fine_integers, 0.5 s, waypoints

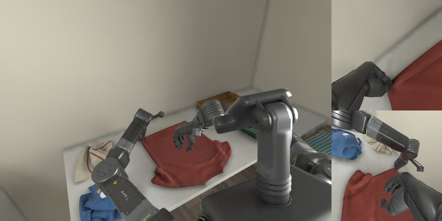R 470 34 132, 0 0 -100, 78 62 0, 22, tips 16 31 123, 21 67 125, 4 69 125, -12 70 122, -28 72 109. L 745 157 21, 0 0 -100, -99 -14 0, 0, tips 15 -40 126, 22 -53 126, 2 -48 124, -13 -47 122, -27 -49 109. Base. Camera -69 292 675, 81 -28 -51, -35 -93 -5
47042,3354,13158,13697,28267,-69,2190,1551,3111,12280,2098,6720,12471,395,6883,12493,-1243,7016,12164,-2776,7220,10921,74467,15685,2101,23657,-20621,-8,0,1489,-3996,12566,2198,-5288,12643,224,-4797,12444,-1284,-4747,12193,-2735,-4900,10939,0,0,0

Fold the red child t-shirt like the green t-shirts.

46013,11110,11074,13690,28261,-60,2988,1451,2411,12480,2098,6920,12572,396,6950,12503,-1247,7029,12168,-2766,7227,10919,74468,15703,2092,23649,-20621,-14,0,1983,-8115,10398,1841,-2767,11437,470,-4004,11982,-1284,-4741,12194,-2761,-4915,10936,-6,0,0
